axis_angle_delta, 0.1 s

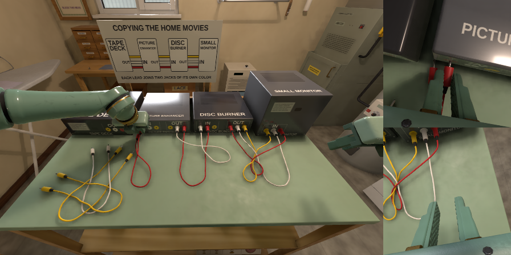R 426 -378 174, 45 -1 -89, 0 -100 1, 22. L 620 211 48, 43 2 -90, 2 -100 -1, 12. Base. Head 0 41. Camera 178 0 452, 75 0 -66, 0 -100 0

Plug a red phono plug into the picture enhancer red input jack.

right position: 0.1 0.0 0.0
left position: 0.8 0.0 0.0; rotation: 0.00 -0.89 -0.46 1.1; gripper: 0.0
base: 0.0 0.0 0.0
